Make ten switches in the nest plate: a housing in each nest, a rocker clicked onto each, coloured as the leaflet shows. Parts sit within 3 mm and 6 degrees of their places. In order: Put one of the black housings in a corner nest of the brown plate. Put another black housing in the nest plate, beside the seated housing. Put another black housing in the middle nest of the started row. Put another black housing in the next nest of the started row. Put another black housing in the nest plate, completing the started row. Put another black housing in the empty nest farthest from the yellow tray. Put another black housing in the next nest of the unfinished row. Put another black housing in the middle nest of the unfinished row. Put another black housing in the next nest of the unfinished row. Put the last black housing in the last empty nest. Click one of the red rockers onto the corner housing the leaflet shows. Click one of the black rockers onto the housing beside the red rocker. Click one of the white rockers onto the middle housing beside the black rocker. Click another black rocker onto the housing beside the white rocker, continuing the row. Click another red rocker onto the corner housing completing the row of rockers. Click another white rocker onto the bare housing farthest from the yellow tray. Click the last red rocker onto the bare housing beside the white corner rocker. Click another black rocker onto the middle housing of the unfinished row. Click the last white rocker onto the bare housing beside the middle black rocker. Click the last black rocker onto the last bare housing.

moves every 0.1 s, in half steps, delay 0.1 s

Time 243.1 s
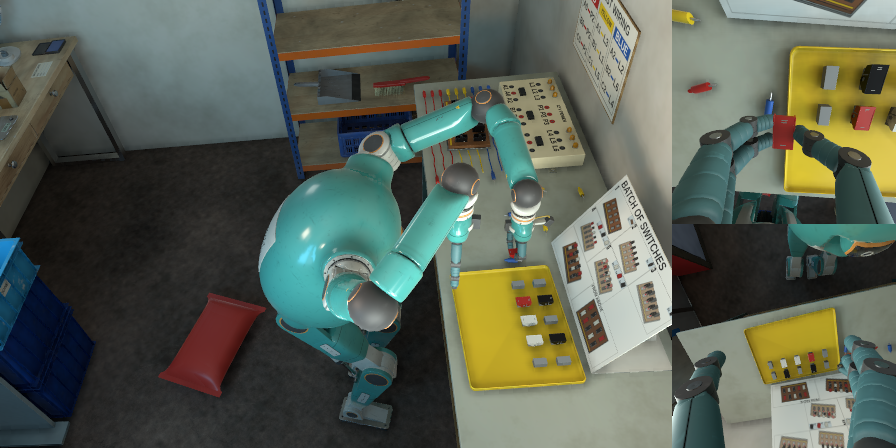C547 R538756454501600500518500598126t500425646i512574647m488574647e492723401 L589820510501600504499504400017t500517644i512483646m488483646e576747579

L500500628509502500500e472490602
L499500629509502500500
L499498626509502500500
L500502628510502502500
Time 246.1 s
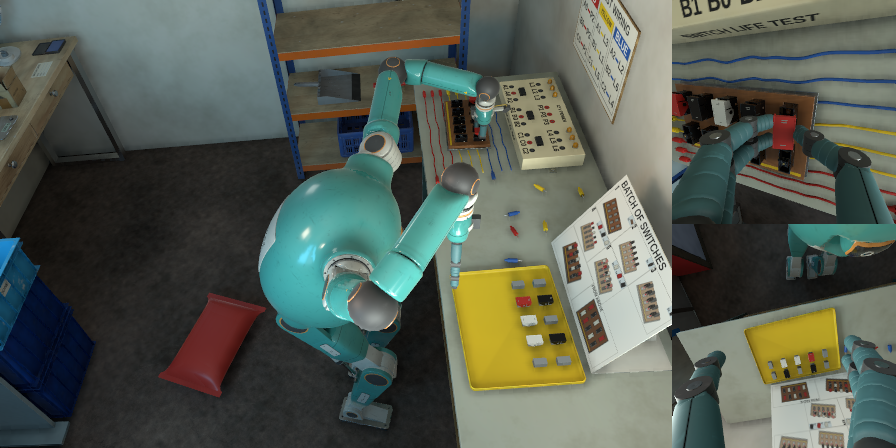C547 R538756454501600500518500598126t500425646i512574647m488574647e492723401 L589824641503595531493531405017t500517644i512483646m488483646e517761646

L499508498
L500508500500498500500
L500508500
L500506500
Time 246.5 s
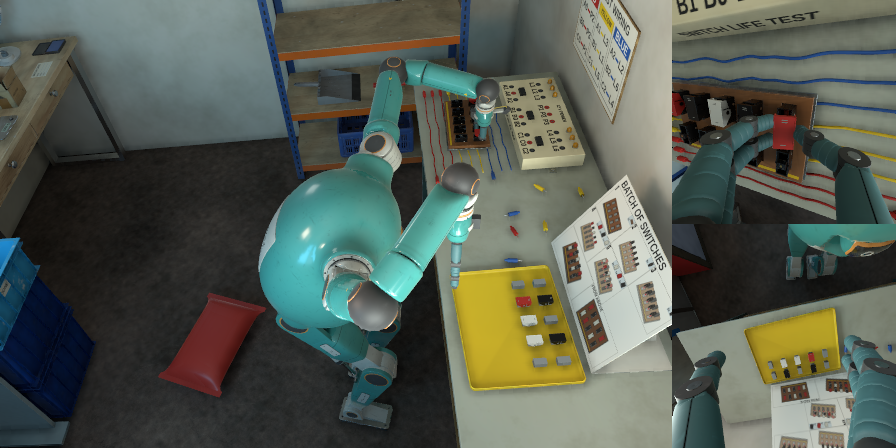C547 R538756454501600500518500598126t500425646i512574647m488574647e492723401 L589825640503595532494532405017t500517644i512483646m488483646e517761646

L499504503
hold
L500500504496500500500
L501498506487500500500
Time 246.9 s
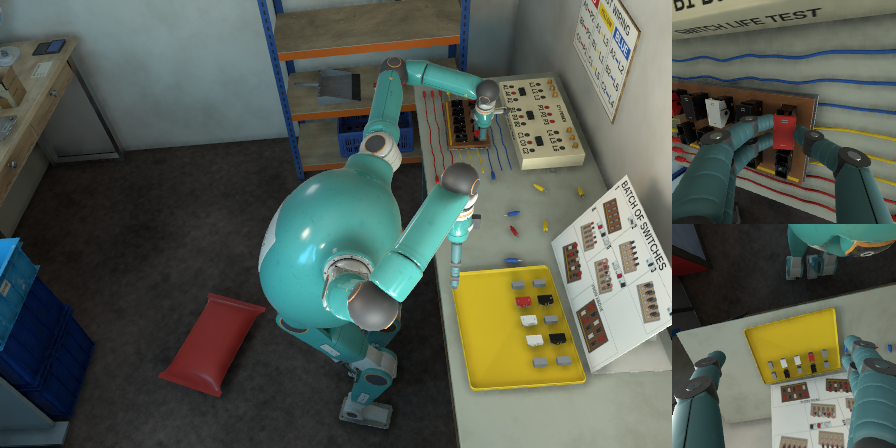C547 R538756454501600500518500598126t500425646i512574647m488574647e492723401 L589826641503595532494532405017t500517644i512483646m488483646e517761646

L502498508478500500500
L502500508474500502500
L501502506474500502500
L501504506476500501500
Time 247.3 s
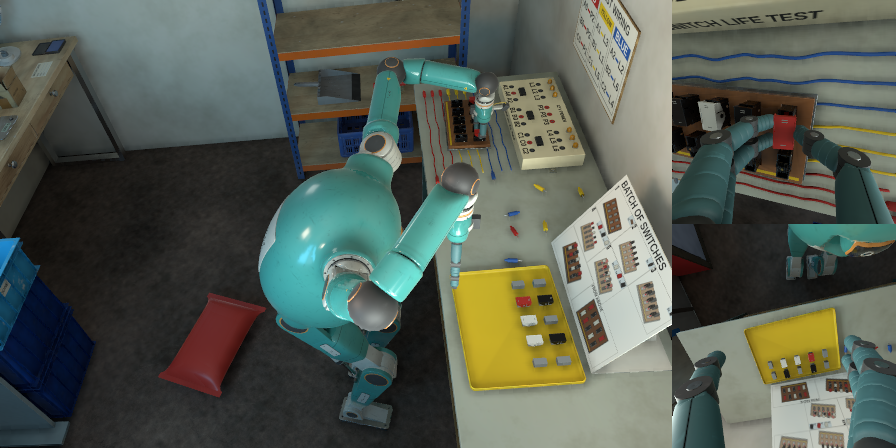C547 R538756454501600500518500598126t500425646i512574647m488574647e492723401 L589826642502598519494519402017t500517644i512483646m488483646e515761646

L500506504482500500500
L500508500491500500500
L500506500
hold
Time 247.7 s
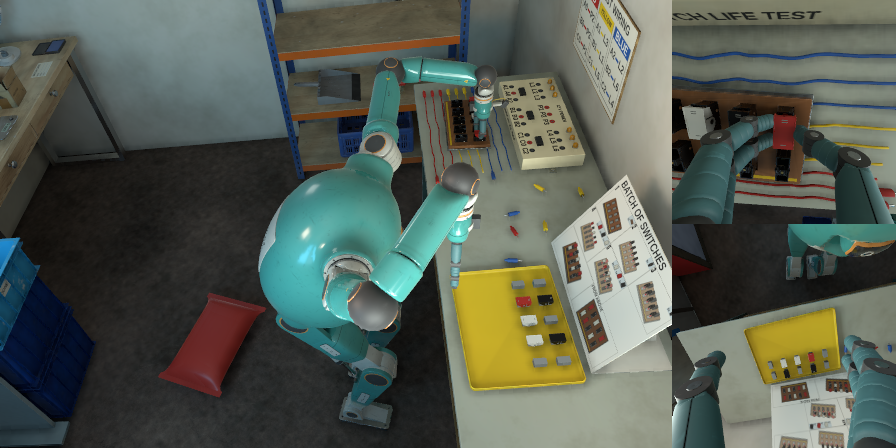C547 R538756454501600500518500598126t500425646i512574647m488574647e492723401 L589828642501600505494505400017t500517644i512483646m488483646e515761647

hold
hold
L499508498498500501500
L499514498
L500516500
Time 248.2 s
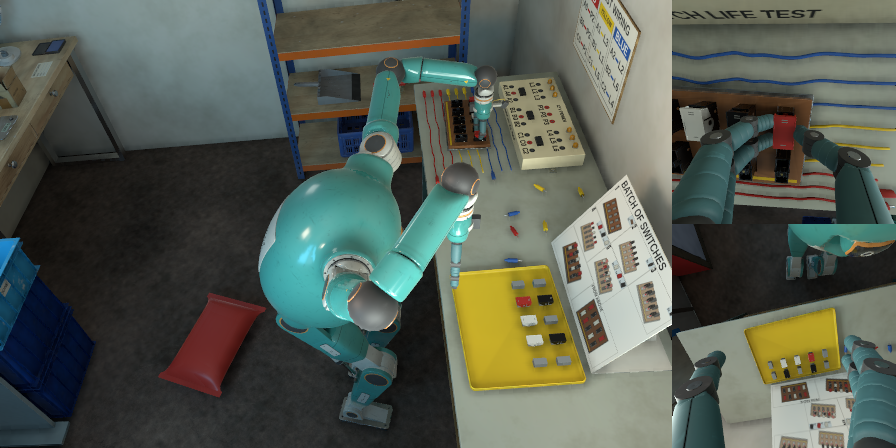C547 R538756454501600500518500598126t500425646i512574647m488574647e492723401 L589828642501600505494505400017t500517644i512483646m488483646e515761646

L498522501
L498522501
Lt500472485i500523490m500523490
L498514501
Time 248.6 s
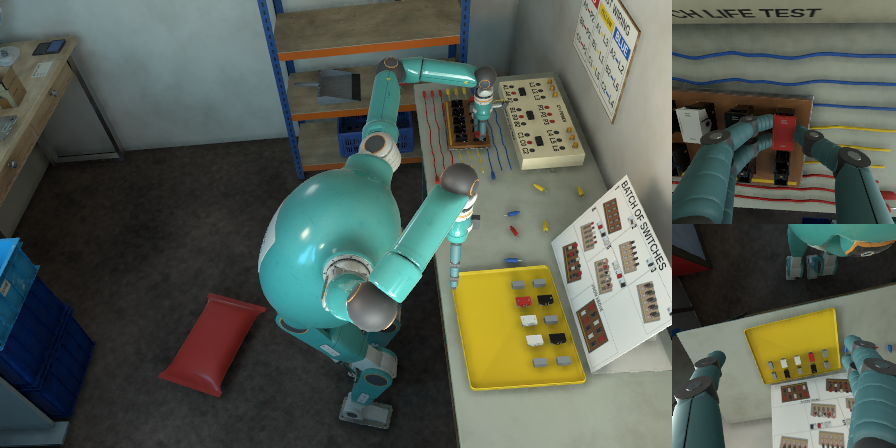C547 R538756454501600500518500598126t500425646i512574647m488574647e492723401 L589829642502600505494505400017t500517644i512483646m488483646e515761646

L498506501
L498500501
L499494498e496506502
L499490498
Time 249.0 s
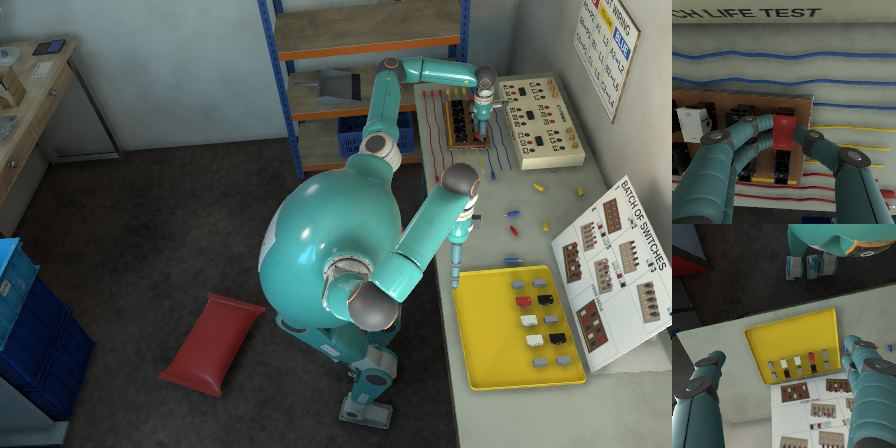C547 R538757454500600500518500598126t500425646i512574647m488574647e492723401 L589829642501600505494505400017t500517644i512483646m488483646e515762647

L500488500
hold
hold
hold
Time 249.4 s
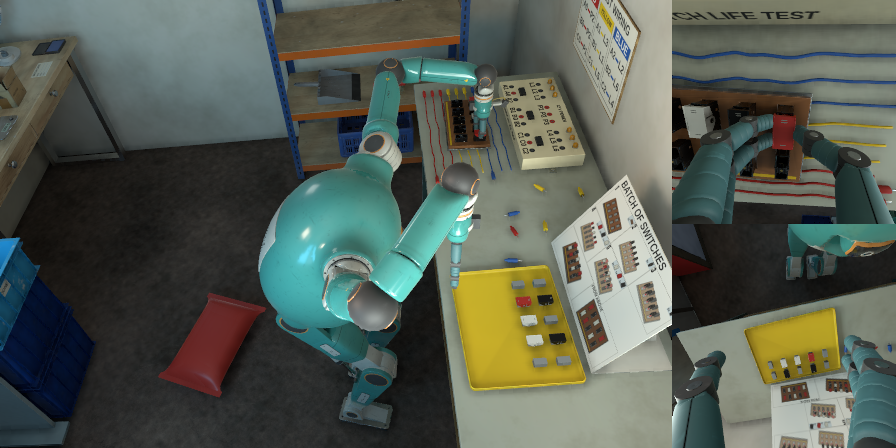C547 R538756454501600500518500598126t500425646i512574647m488574647e492723401 L589827642501600505494505400017t500517644i512483646m488483646e514762647

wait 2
L500504500
L500508500t500479490i500518493m500518493
L500510500t500492497i500506498m500506498
L500508500t500501500i500499500m500499500
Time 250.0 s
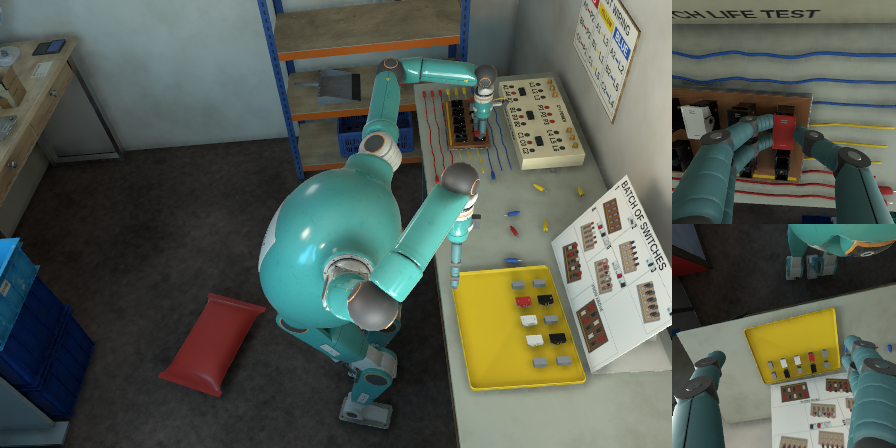C547 R538756454501600500518500598126t500425646i512574647m488574647e492723401 L589828642501600505494505400017t500517644i512483646m488483646e515762647

Lt500502500i500498500m500498500
Lt500503500i500497500m500497500
Lt500504500i500496500m500496500
Lt500507501i500494500m500494500
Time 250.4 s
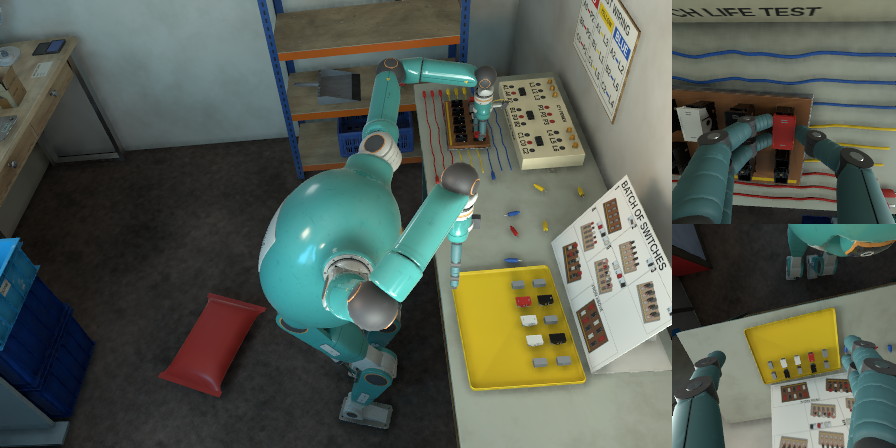C547 R538756454501600500518500598126t500425646i512574647m488574647e492723401 L589829642501600505494505400022t500520644i512481646m488480646e515762647

Lt500505501
Lt500504501
L500496500i500498500
L500488500m500499500
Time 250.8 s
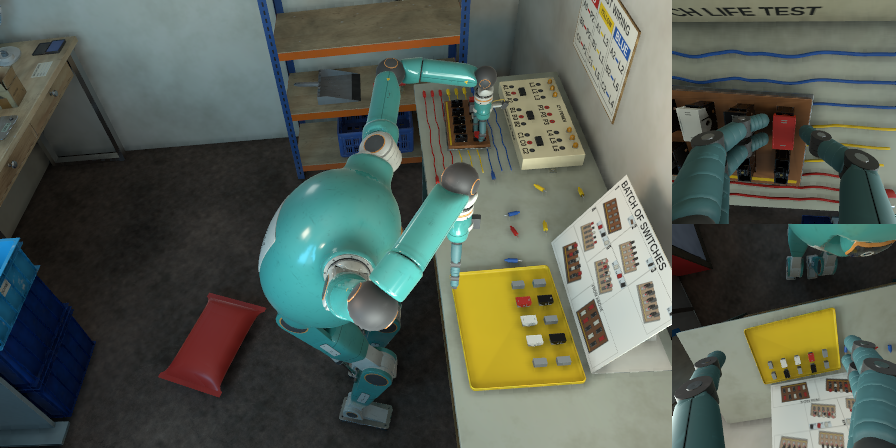C547 R538756454501600500518500598126t500425646i512574647m488574647e492723401 L589829642501600505494505400033t500525645i512475646m488475647e515762647

L501472497t500501500
L501454493
L501454475
L499470446
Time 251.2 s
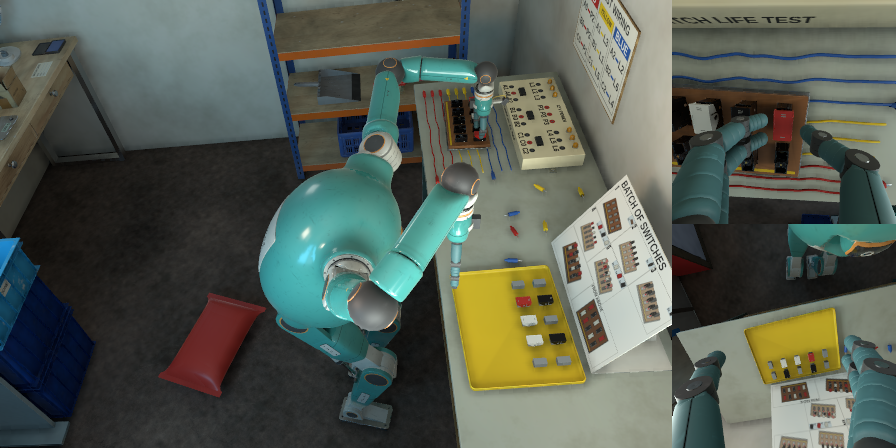C547 R538756454501600500518500598126t500425646i512574647m488574647e492723401 L589821641501600505494505400035t500527645i512474646m488474647e514762647

L502486416
L502496389498498501500
L502500373
L502500368
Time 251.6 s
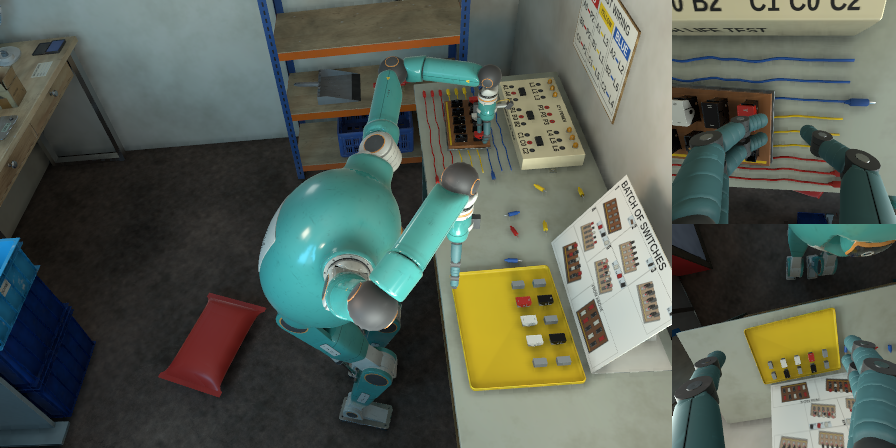C547 R538756454501600500518500598126t500425646i512574647m488574647e492723401 L589819625501600505495505400036t500527645i512474646m488474647e518760646

L502500368498498501500
L501500367
L502500368e577474458
L502500368
